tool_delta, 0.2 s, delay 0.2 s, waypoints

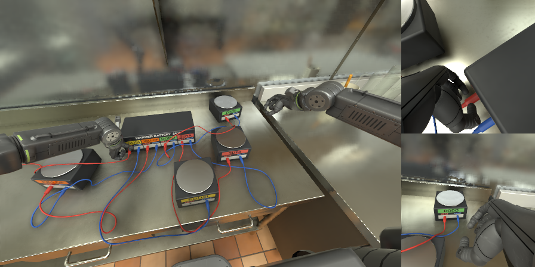R 262 354 480, -53 84 11, 17 -2 99, 9, tips 14 24 91, 15 55 92, 5 37 63, -8 34 55, -18 33 49. L -330 533 412, 44 84 32, 86 -49 11, 9, tips 14 -24 91, 14 -55 92, 5 -36 62, -8 -34 56, -18 -33 50. Base. Head -10 45. Camera 564, 0 71 71, 100 0 0

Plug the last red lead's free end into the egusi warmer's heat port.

R501499500499500501500t500500499i500500500m500500500r500500499l500500499 L495528442500501499501t500500500i500500500m500500500r500500498l501500499 B500500500
